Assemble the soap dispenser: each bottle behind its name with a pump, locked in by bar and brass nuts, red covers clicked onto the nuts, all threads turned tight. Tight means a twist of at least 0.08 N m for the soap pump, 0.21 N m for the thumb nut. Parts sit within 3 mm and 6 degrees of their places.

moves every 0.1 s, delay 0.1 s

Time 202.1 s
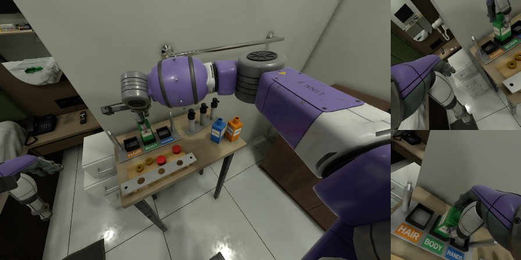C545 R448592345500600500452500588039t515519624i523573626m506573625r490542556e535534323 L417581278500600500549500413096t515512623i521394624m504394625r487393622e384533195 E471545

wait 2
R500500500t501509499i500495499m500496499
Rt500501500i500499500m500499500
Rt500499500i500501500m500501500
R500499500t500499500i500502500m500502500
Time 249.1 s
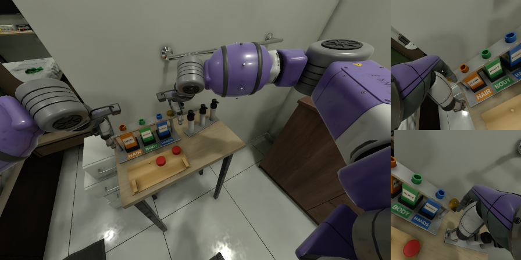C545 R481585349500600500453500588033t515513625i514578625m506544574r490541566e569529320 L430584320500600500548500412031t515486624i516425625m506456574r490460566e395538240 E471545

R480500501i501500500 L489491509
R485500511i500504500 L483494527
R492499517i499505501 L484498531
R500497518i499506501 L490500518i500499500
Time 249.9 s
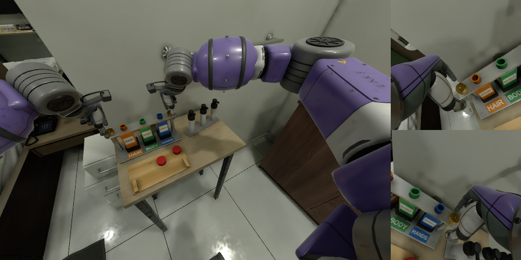C545 R475582356500600500451500587035t515513625i515582626m506544574r490541566e561528322 L424581328500600500548500412033t515486624i515420625m506456574r490460566e396537242 E471545

R500498501i500497500
hold
hold
Lt500501501i500499501m500500501
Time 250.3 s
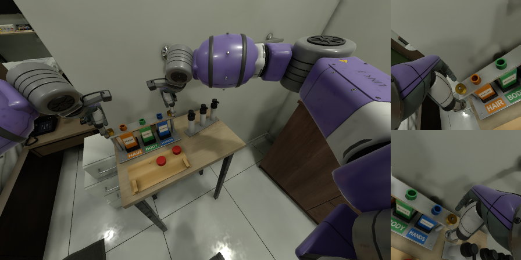C545 R475581357500600500452500588034t515513625i515581626m506544574r490541566e561527322 L424581329500600500548500412033t515486624i515420625m506456574r490460566e396537242 E471545

Lt500507501i502492501m499499511
Lt500515501i505484501m498489533
Lt500521499i506482499m499459547
Lt500520498i506482498m500445538
Li505489498m502453520
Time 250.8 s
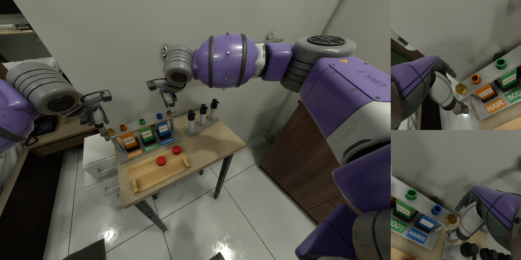C545 R475581357500600500452500588034t515513625i515581626m506544574r490541566e562527322 L424581329500600500548500412059t515500625i519405626m505446607r490460566e396537242 E471545

Lm502471503
Li501499500
hold
Ri501501500m500500501
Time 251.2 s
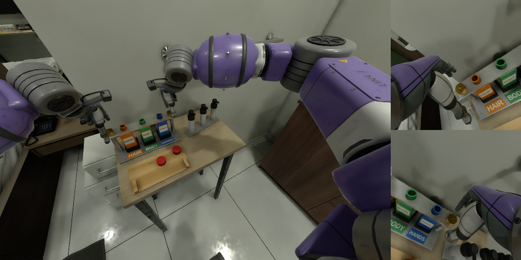C545 R475581357500600500452500588034t515513625i515581626m506544574r490541566e562527322 L424581329500600500548500412096t515512623i524394624m506397626r490460566e396537242 E471545

Rt500494501i502507501m500501512
Rt500485501i505516501m499510533
Rt500479499i506521499m499539547
Rt500481498i507517498m500559538
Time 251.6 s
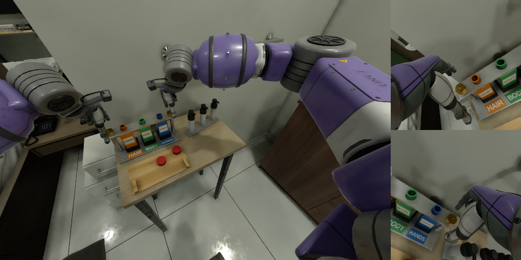C545 R475581357500600500452500588044t515507626i517588627m506544588r490541566e561527322 L424581329500600500548500412096t515512623i524394624m507394625r490460566e396537242 E471545

Rm501548518
Rm501530503
hold
Ri500502499
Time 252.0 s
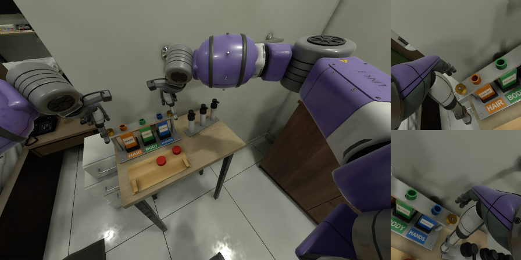C545 R475581357500600500452500588096t515488623i523604625m506601625r490541566e562527322 L424581329500600500548500412096t515512623i524394624m507394625r490460566e396537242 E471545

hold
hold
hold
hold
hold
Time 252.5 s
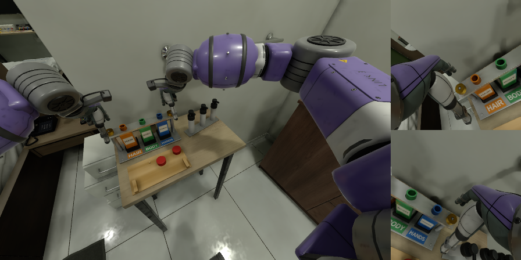C545 R475581357500600500452500588096t515488623i523602626m506606626r490541566e561527322 L424581329500600500548500412096t515512623i524394624m507394625r490460566e396537242 E471545

R500500501500497500500t500506502i501501500m500499500 L500501501500496500500t500498500i500502500m500502500
R499501502501493500500t500512502i501495500m500493500 L499501502500493500500t500493501i500507501m500507500
R499501502501491501500t500516501i500490500m500488500 L499501502501492500500t500488501i500512501m500512500
R499501502501491501500i500490500m500489500 L499500501501492501500t500485501i500514501m500512500
R500501502500491501500t500508499i500491499m500489499 L500501501501492501500t500486500i500512500m500512500
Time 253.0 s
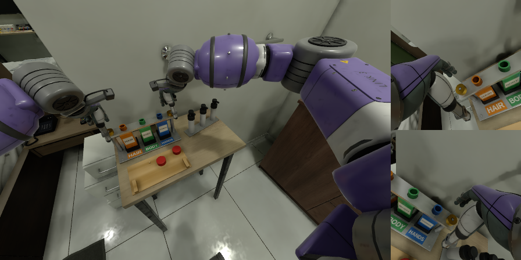C545 R474581357500600501445499584084t515499625i524596626m506600626r490541566e562528321 L423581329500600501555501416090t515506624i523401625m507401625r490460566e397537243 E471545

R500501501500491500500t500509500i500490500m500488500 L500501502500492501500t500487500i500511500m500512500
R499501501501491500500t500513500i500489500m500488500 L500501502500492500500t500486500i500511500m500512500
R499501501501491501500t500514500i500488500m501488500 L500500501500492500500t500486500i500512500m500512500
R499501501500491501500i500489500m501488500 L499501501500491501500i500511500m500512500
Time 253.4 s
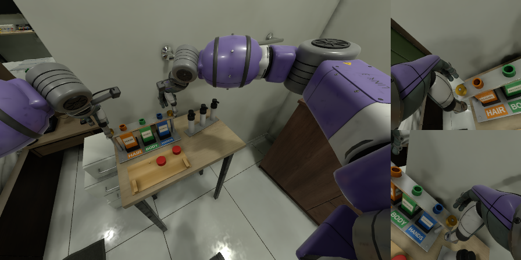C545 R474581358499600501435498576058t515511625i524584626m506585625r490541566e564529321 L423581330499600501564502423057t515489624i523417626m506416625r490460566e399538246 E471545

R500501502500491501500t500501500i500499500m500498500 L499501501501491501500t500497500i500501500m500502500
R499501502501491501500t500505499i500497499m500496499r500500498 L500501501501492501500t500502500i500502500m500501500
R500501501501491501500t500501500i500497500m500497500r500499500 L499501501501492500500t500502500i500501500m500501500
R500501500501491500500t500503500i500495500m500496500 L500501501500492500500t500496499i500505499m500505499r500500499
